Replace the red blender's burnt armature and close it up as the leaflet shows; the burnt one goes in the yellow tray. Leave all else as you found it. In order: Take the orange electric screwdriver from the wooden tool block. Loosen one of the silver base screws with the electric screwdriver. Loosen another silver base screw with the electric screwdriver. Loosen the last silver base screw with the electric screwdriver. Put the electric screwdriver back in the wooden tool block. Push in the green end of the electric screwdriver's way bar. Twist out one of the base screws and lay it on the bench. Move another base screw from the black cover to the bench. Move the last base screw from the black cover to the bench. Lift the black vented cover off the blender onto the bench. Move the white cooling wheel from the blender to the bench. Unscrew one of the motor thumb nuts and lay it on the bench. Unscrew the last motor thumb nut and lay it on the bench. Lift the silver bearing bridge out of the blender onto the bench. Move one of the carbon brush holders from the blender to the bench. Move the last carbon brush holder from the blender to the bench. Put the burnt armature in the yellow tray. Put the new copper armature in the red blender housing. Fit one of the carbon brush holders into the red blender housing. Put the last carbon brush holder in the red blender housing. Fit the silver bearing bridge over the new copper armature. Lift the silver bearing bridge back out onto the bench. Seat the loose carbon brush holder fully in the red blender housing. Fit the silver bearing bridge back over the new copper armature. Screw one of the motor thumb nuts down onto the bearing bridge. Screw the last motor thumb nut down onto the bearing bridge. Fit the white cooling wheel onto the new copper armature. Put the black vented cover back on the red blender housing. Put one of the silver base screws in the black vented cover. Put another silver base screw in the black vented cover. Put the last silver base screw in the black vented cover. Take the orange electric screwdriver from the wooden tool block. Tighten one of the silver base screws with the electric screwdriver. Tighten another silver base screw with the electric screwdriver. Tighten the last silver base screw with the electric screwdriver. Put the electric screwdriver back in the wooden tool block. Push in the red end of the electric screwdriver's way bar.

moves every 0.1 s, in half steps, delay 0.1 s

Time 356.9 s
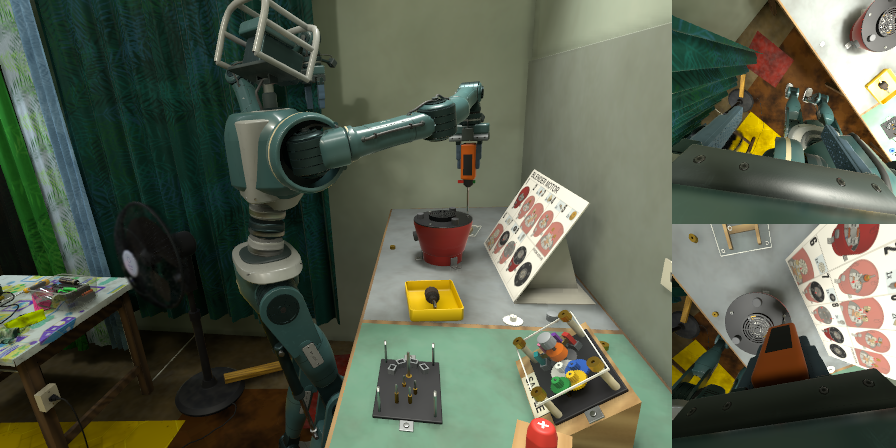C518 R598564548500600499590500457042e558522486 L482512599500600500539501408110e416479626

hold
R500500500
R500508500
R500516500
R500518500
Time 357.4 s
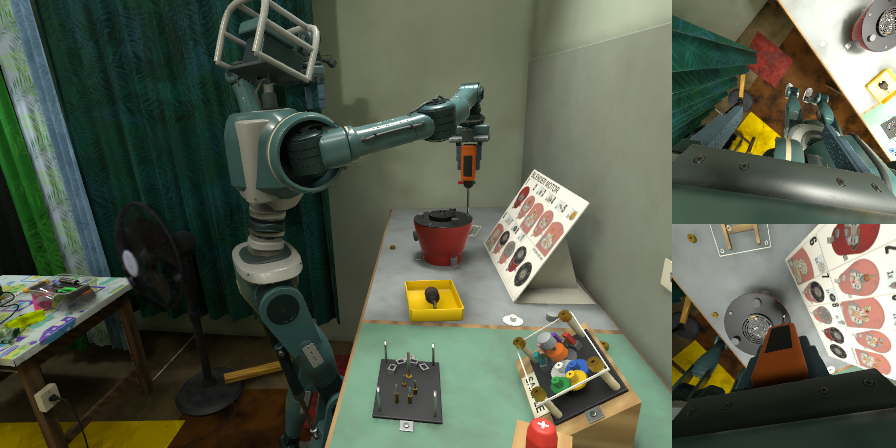C518 R598565548500600499590500457042e558522486 L482512599500600500539501408110e416479626

R500516500
R500518500
hold
hold
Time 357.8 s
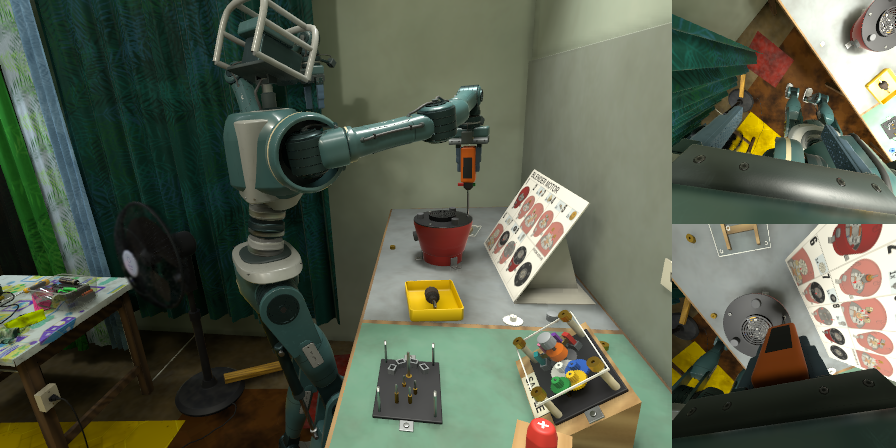C518 R598566548500600499590499457042e559523486 L481512599500600501539501408110e416479626

hold
R502516499
hold
hold
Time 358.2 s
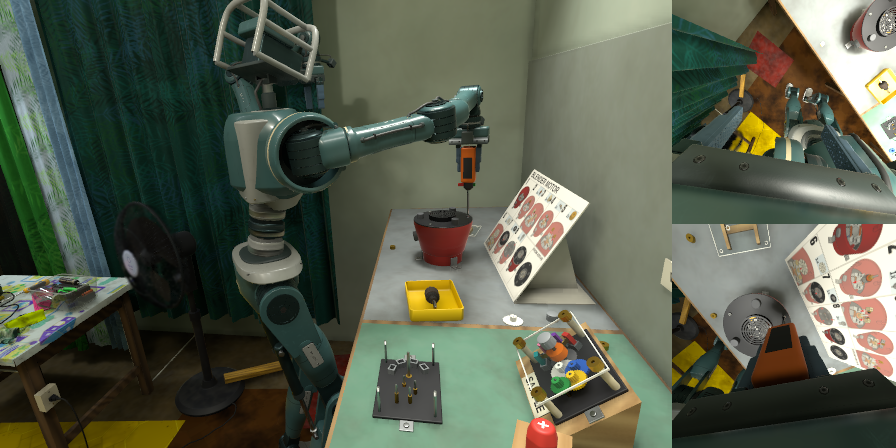C518 R598566548500600499590500457042e559523486 L481512599500600500539501408110e416479626

hold
R500516500
hold
hold
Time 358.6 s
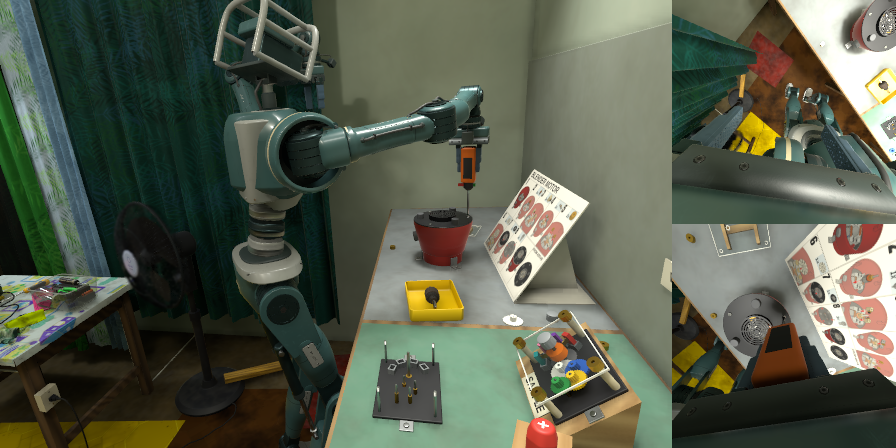C518 R598566548500600499590499457042e559523486 L481512599500600500539501408110e416479626

R502516499
hold
hold
R500516500
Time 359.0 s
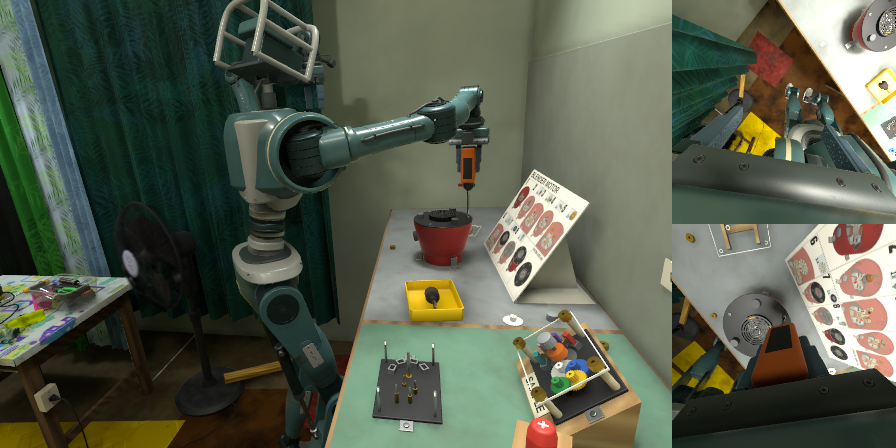C518 R598567548500600499590500457042e559523486 L481512599500600500539501408110e416479626

hold
hold
R502518499
hold
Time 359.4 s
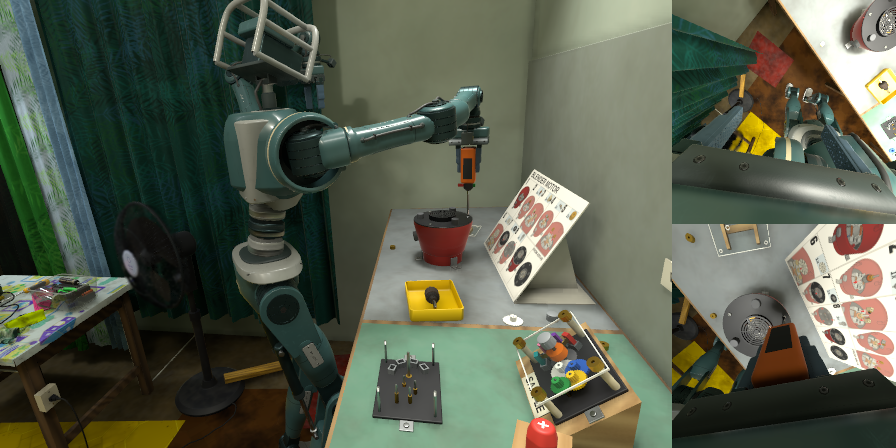C518 R598567548500600499590499457042e559523485 L481512599500600501539501408110e416479626

R502516499
hold
hold
R500516500
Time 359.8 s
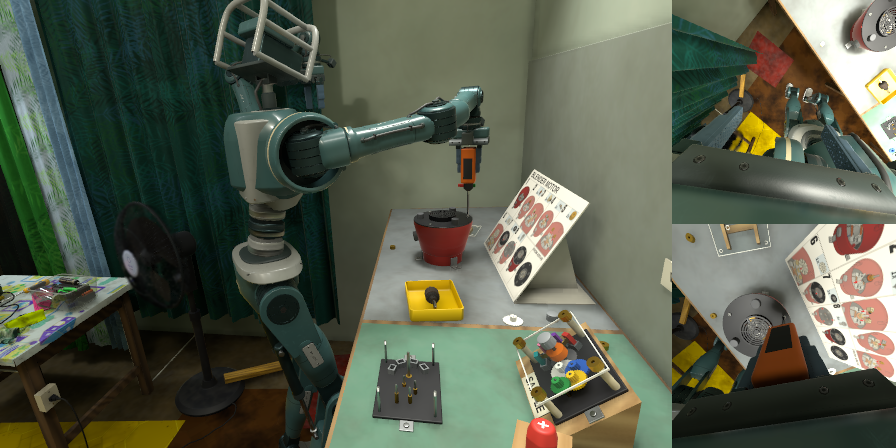C518 R598567548500600499590500457042e559523485 L481512599500600500539501408110e416479626

hold
hold
R502516499
hold
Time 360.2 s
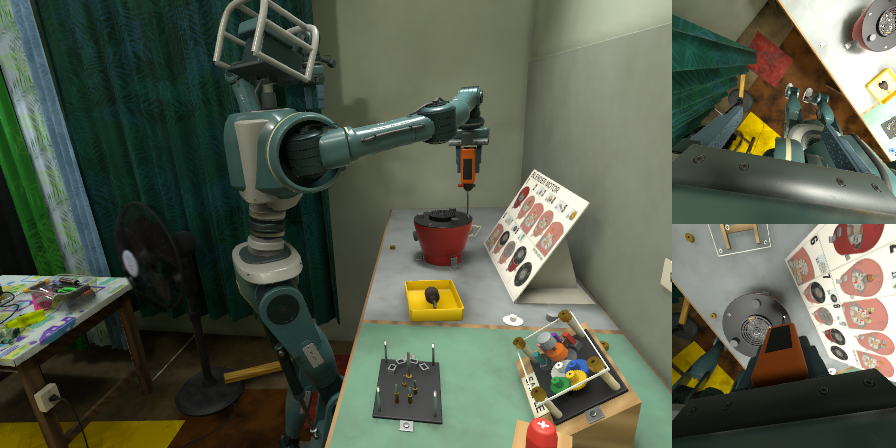C518 R598567548500600499590499457042e559523485 L481512599500600500539501408110e416479626

R502518499
hold
R500516500
R500514500
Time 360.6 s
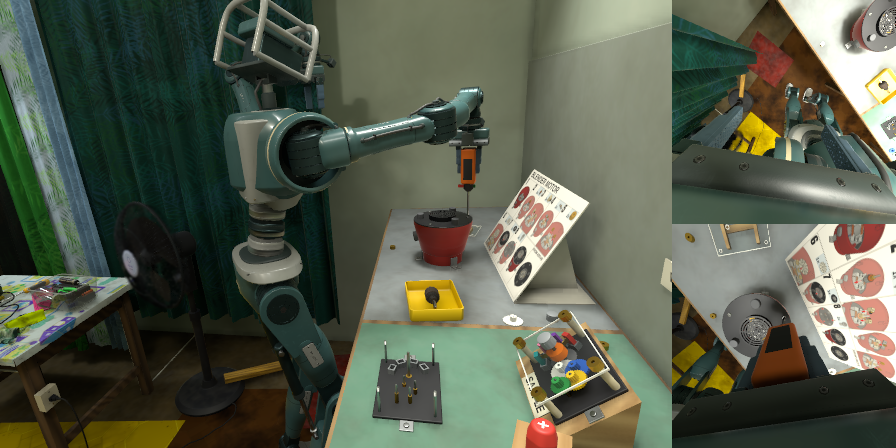C518 R598567548500600499590500457042e559523485 L481512599500600501539501408110e416479626

hold
R502516499
hold
hold
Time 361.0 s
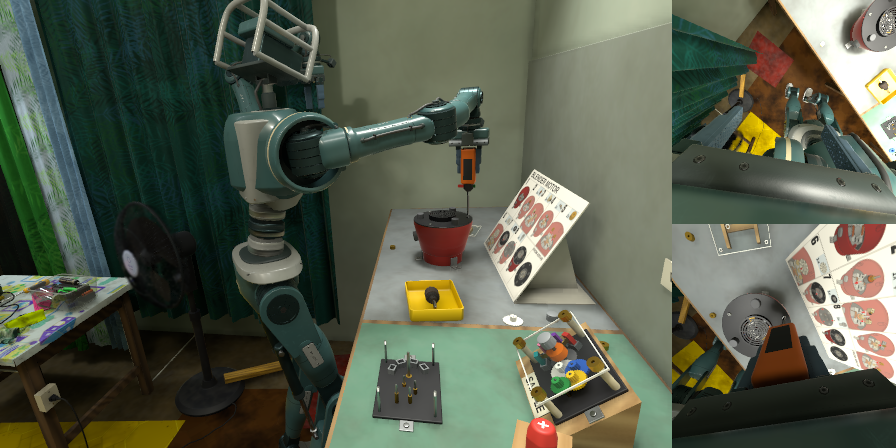C518 R598567548500600499591499458042e559523485 L481512599500600500539501408110e416479626

hold
hold
hold
hold
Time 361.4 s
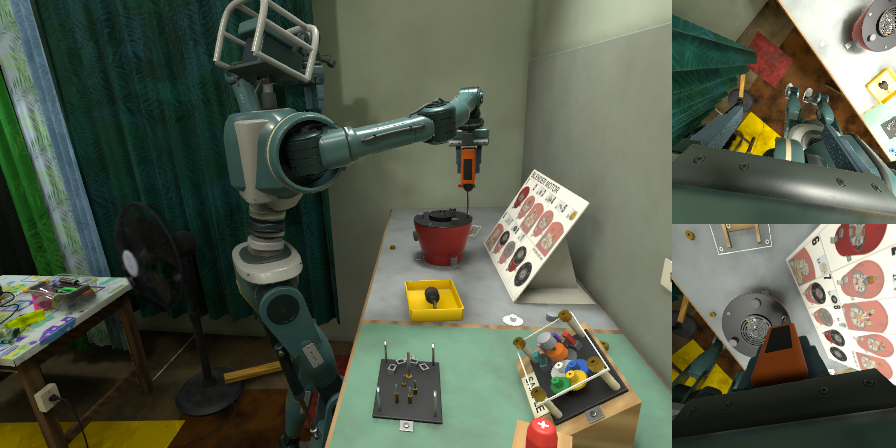C518 R598567548500600499591500458042e559523486 L481512599500600500539501408110e416479626

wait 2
R502496499500498500500
R502480499500492500500
R500476500
hold
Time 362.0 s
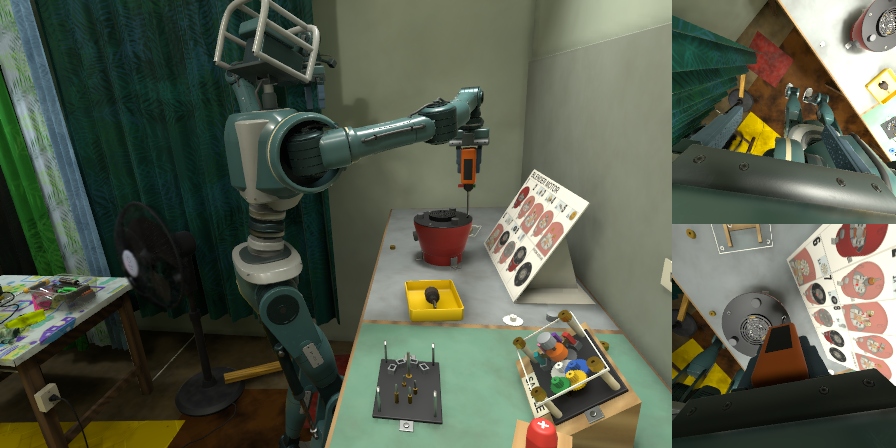C518 R599566548500600500592500461042e559522485 L482512599499600500539501408110e416479626

hold
hold
hold
hold
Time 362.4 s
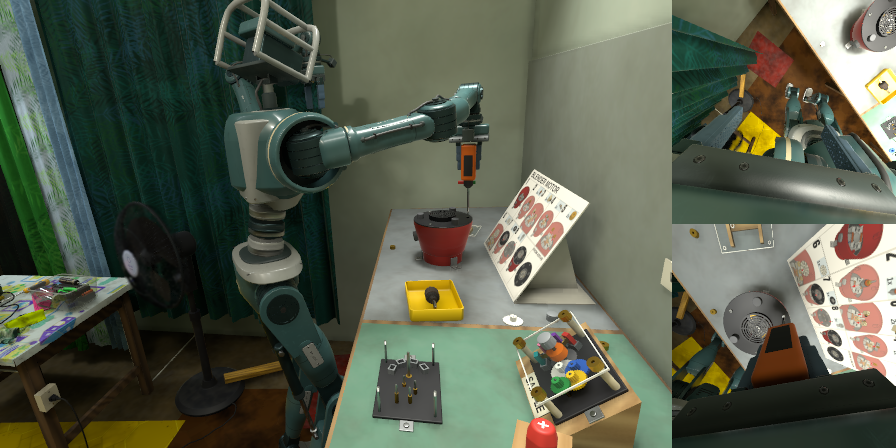C518 R598565548500600499592499461042e559522485 L482512599500600500539501408110e416479626

R500480467500498500500
R498464432500494500500
R500464402500494500500
R497478394500494500500
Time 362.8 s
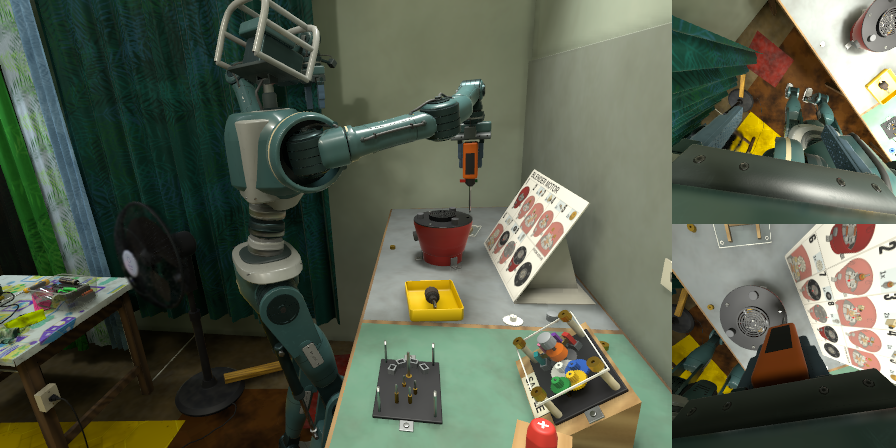C518 R598561541501600499593499463042e560521479 L482512599500600500539500408110e416479626

R497490390498494501500
R497492390498492501500
R498496388498492501500
R498498388500492500500
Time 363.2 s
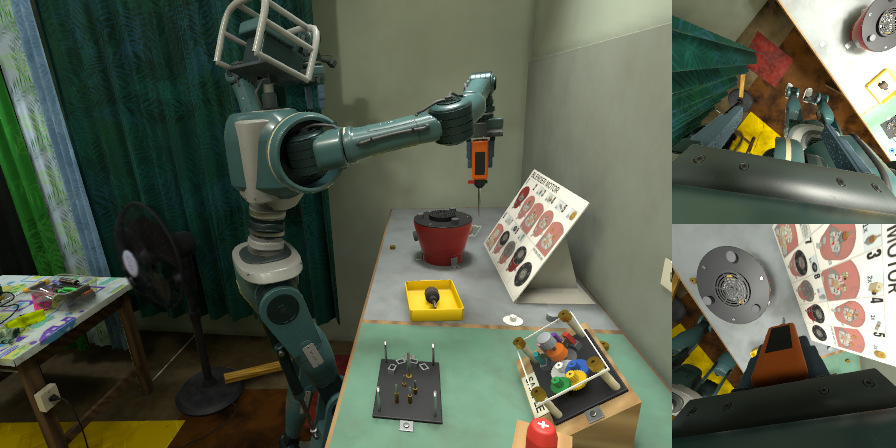C518 R598558519501600499595499468042e559521457 L482512599500600500539500408110e416479626

R498502391500494500500
R498508396500494500500
R499516415498494501500
R498522439
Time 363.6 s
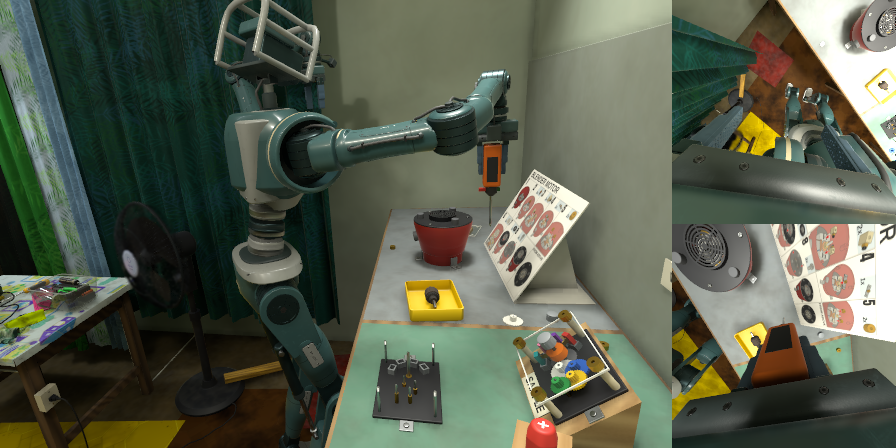C518 R597559496501600499596499473042e554523438 L482512599500600500539501408110e416479626

R498516468
R499506491500498500500
hold
hold
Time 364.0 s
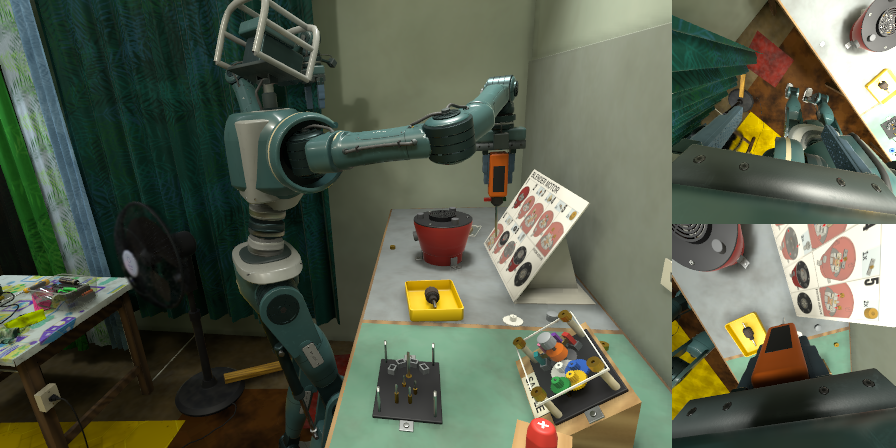C518 R597563487501600499597499475042e551525431 L482512599500600500539501408110e416479626

R500498500
hold
B499499496
B498495485
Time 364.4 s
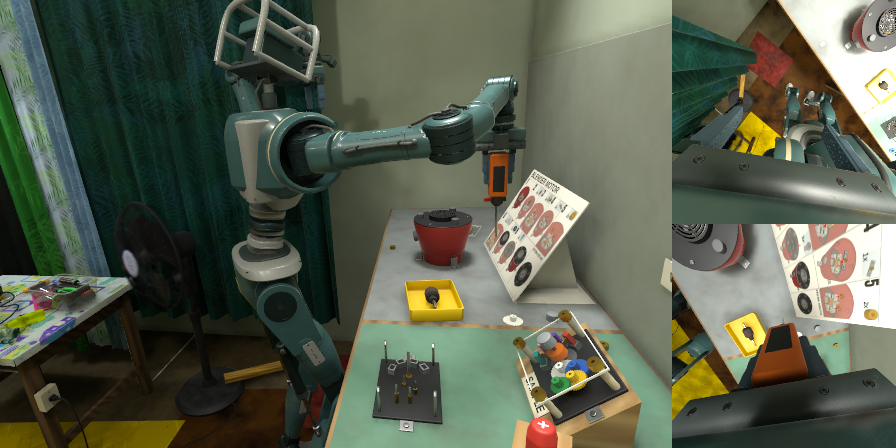C518 R597563488501600499597499475042e551526431 L482512599500600500538501408110e416479626

B496490469
B494485454
B492481441
B491479432
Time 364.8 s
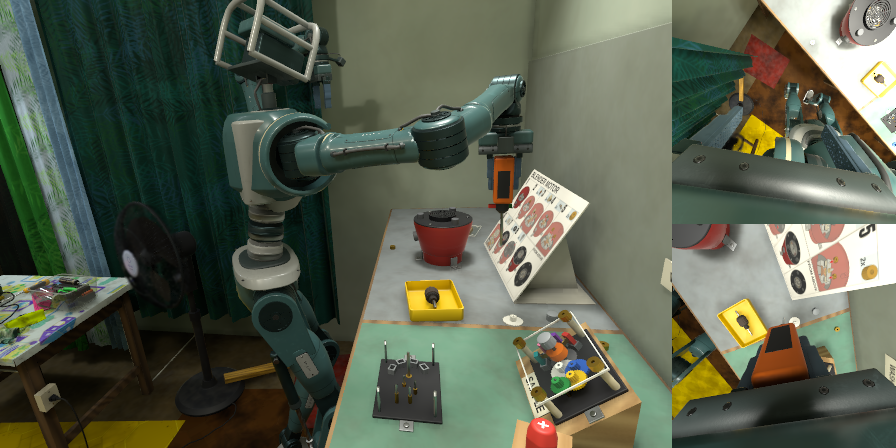C518 R593563468500600499594499465042e544526420 L490512590500600500529500404110e424479624

B490477428
B489477427
B490478431
B491481439
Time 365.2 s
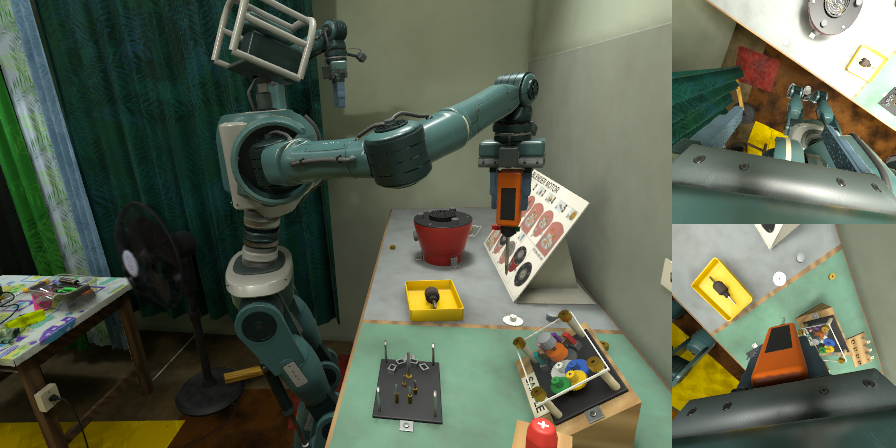C518 R579563429500600499585499447042e521526392 L504512570500600501508501400110e446479617

B493485452
B496490466
B498495482
hold
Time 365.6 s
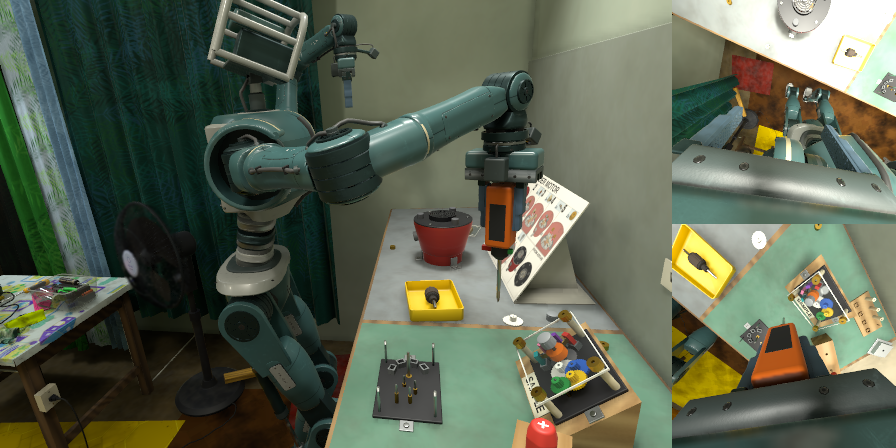C518 R566563406500600499577499436042e502526376 L510512556500600501495501400110e461479609

hold
hold
hold
hold
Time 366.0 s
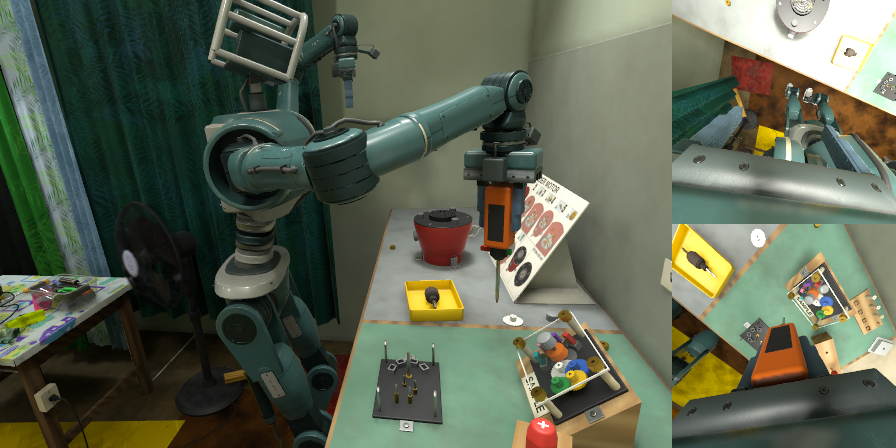C518 R566563406500600499577499436042e501526375 L510512556500600501495501400110e462479609

hold
hold
R496490469500498500500
R493486435500496500500
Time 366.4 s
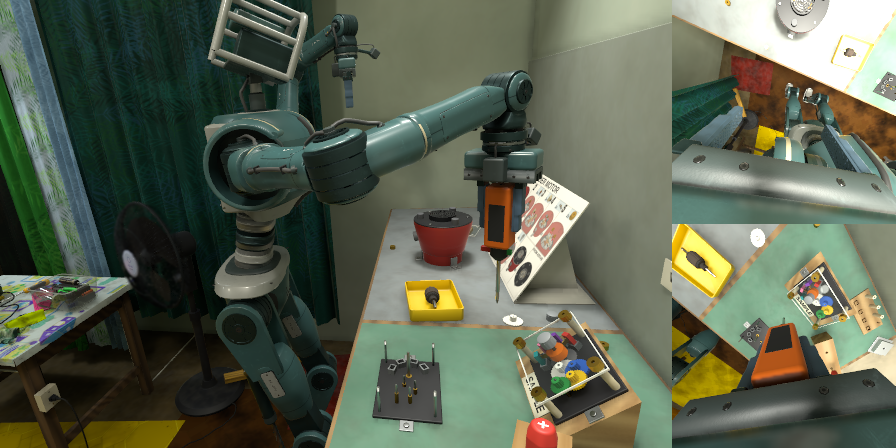C518 R566563406500600499577499436042e501526375 L510512556500600501495501400110e462479609

R489492411500494500500
R488506405500494500500
R488514402500494500500
R488518402500494500500
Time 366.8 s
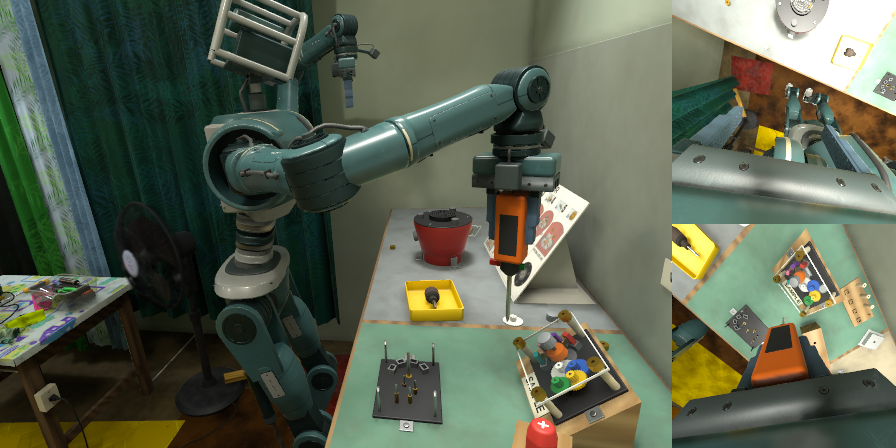C518 R564563387500600499579500439042e494526371 L510512556500600501495501400110e462479609

R488522402
R488526402498496501500
R489528404498494501500
R489534407500494500500
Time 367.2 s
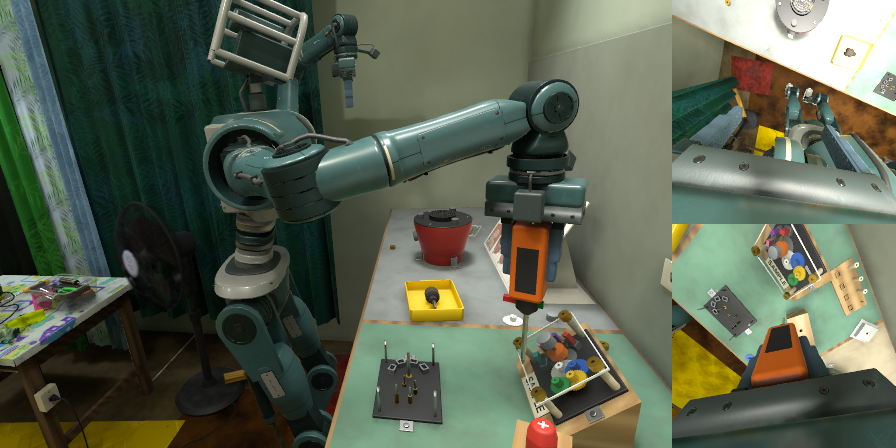C518 R561568367499600499582500442042e488528368 L510512556500600501495501400110e462479609

R489544414500494500500
R490550423499494498500
R494552447500494500500
R497548471
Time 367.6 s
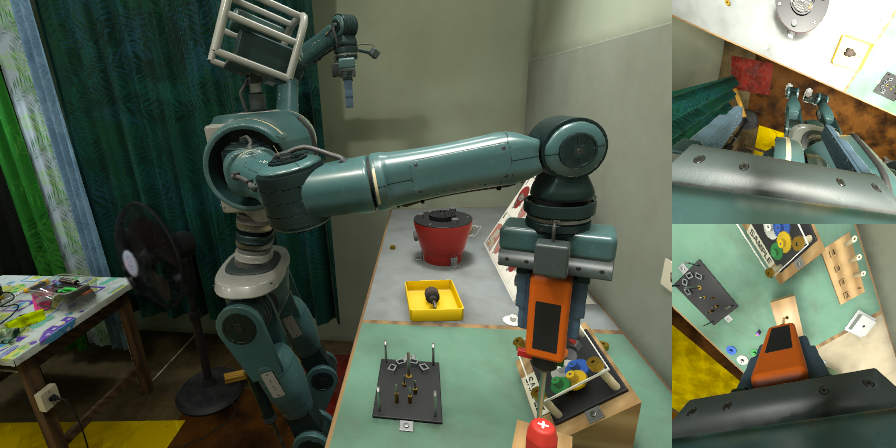C518 R559578349500600499584500446042e486531366 L510512556500600501495501400110e462479609

R501530490
R499508498
hold
hold
